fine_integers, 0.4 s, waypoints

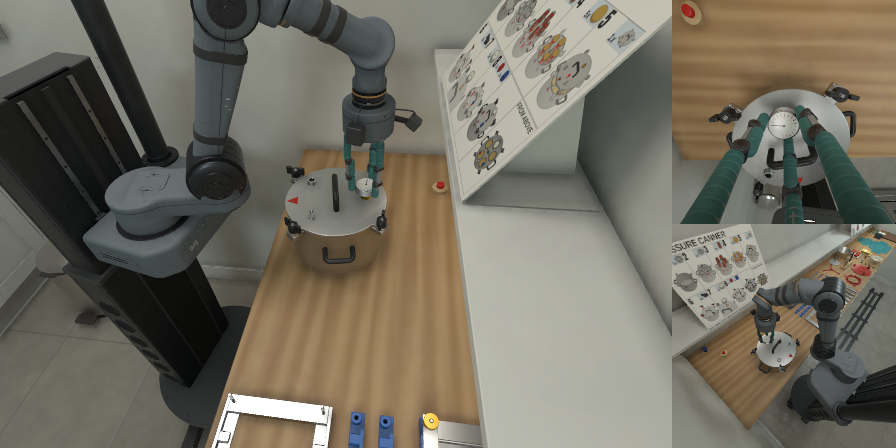R 452 232 179, -1 0 -100, 80 -59 0, 48. Base. Camera 626 -389 712, -26 65 -72, 94 34 -4
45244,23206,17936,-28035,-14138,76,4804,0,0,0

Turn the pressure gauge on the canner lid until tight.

45330,23242,18036,-28114,-13983,73,6110,6,0,-2
